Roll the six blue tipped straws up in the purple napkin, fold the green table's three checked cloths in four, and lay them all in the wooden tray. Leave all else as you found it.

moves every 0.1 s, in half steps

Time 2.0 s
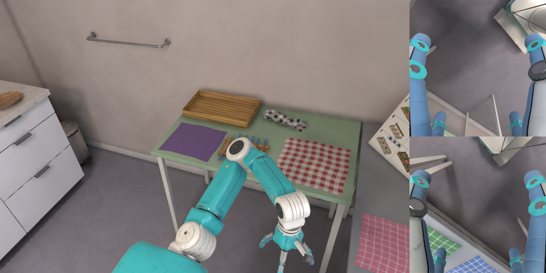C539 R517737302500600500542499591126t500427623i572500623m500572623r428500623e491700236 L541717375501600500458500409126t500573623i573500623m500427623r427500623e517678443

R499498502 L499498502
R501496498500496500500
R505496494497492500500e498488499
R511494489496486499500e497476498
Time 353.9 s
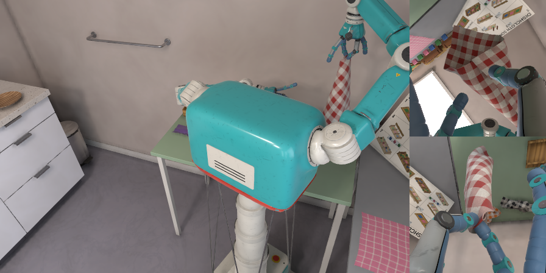C539 R621635521500600500474500597000t500492621i575500622m500503619r425500622e639614458 L581701548589527462534516592039t500526624i596500608m500474623r409500613e462695577

L519502502473488499500
L519504502473488499500
L519504502471488498500
L517504501471488498500
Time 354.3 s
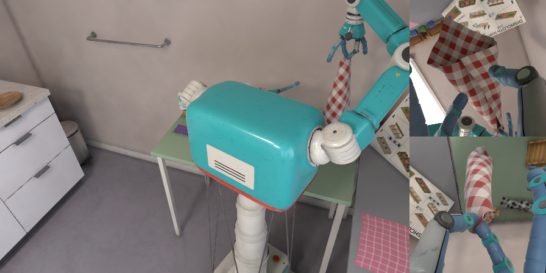C539 R621635521500600500474500597000t500492621i575500622m500503619r425500622e639614458 L585702549592518466526536589039t500526624i596500608m500474623r409500613e464701574

L517504501473488499500
L517504501473490499500
L516504499472492496500
L516506499471492498500
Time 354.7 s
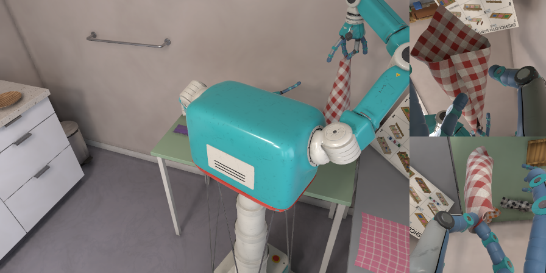C539 R622635521500600500474500597000t500492621i575500622m500503619r425500622e639614458 L589703549595510469520555581039t500526624i596500608m500474623r409500613e467707570

L516506499471492498500
L514506498472492496500
L512506497472492496500
L514506495470494497500
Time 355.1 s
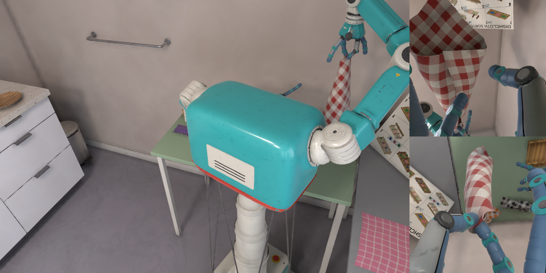C539 R622635521500600500474500597000t500492621i575500622m500503619r425500622e639614458 L592705549596504473517569570039t500526624i596500608m500474623r409500613e469713565

L514504495470494497500
L512506494470494497500
L511506496471496495500
L512506494472498496500
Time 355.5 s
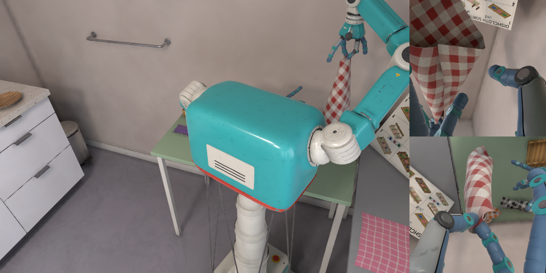C539 R621635521500600500474500597000t500492621i575500622m500503619r425500622e639614458 L596707548597494477517585551039t500526624i596500608m500474623r409500613e472718560

L511506493472498496500
L509506492471498495500
L507506491469498494500
L507504491469498494500
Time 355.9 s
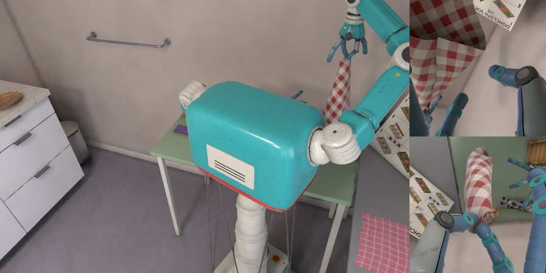C539 R621635521500600500474500597000t500492621i575500622m500503619r425500622e639614458 L598708546597486481519593530039t500526624i596500608m500474623r409500613e474725550

L507506488472500494500
L507506488472502494500
L505506486472502494500
L505504486472502494500
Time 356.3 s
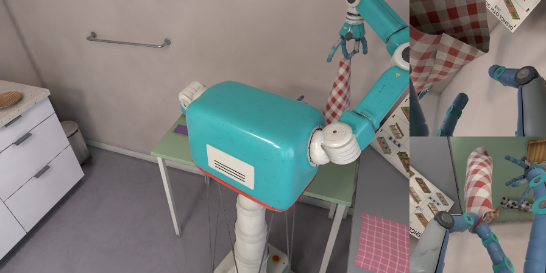C539 R622635521500600500474500597000t500492621i575500622m500503619r425500622e639614458 L599710544596478483524597509039t500526624i596500608m500474623r409500613e478731538

L503504487472502494500
L502504484471504492500
L502504484471506492500
L502506484472506494500
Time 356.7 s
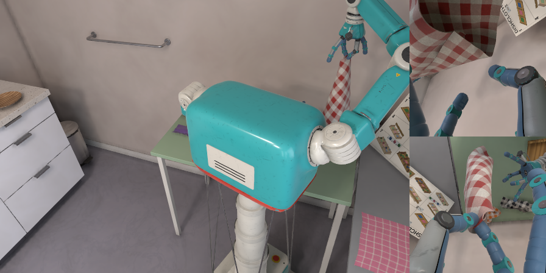C539 R621635521500600500474500597000t500492621i575500622m500503619r425500622e639614458 L600711541594470486528595487039t500526624i596500608m500474623r409500613e481735527

L501504483473506492500
L499504482473508492500
L498502480473508492500
L498504480473508492500
